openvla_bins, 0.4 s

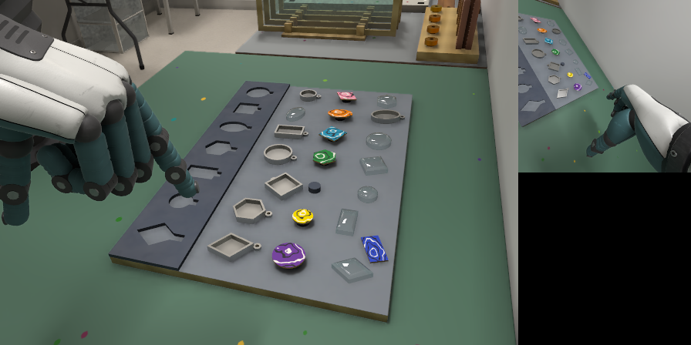R -108 16 306, 7 81 59, 98 -15 9, 72, tips 15 -12 123, 16 105 124, 6 44 75, -10 40 66, -21 39 60. Base. Camera 380, -8 -81 -59

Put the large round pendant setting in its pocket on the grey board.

128 128 128 128 128 128 191 128 128 128 128 128 128 128 128 128 128 128 128 128 128 128 143 126 138
